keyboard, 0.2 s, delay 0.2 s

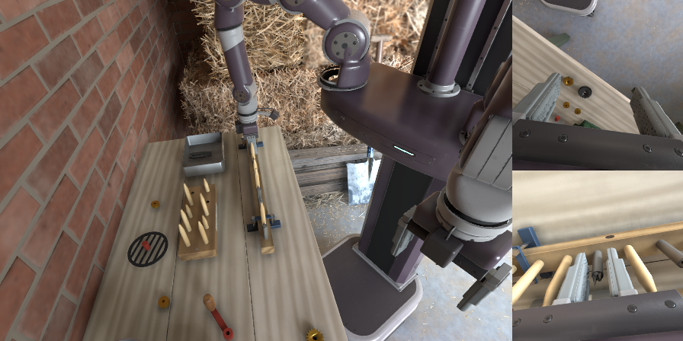R -67 607 795, 1 100 0, 11 -1 -99, 27. L 225 409 207, 0 100 0, 56 0 -83, 94. Base. Camera 684, -6 67 74, 100 9 0

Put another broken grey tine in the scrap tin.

R> d1 j1 x27
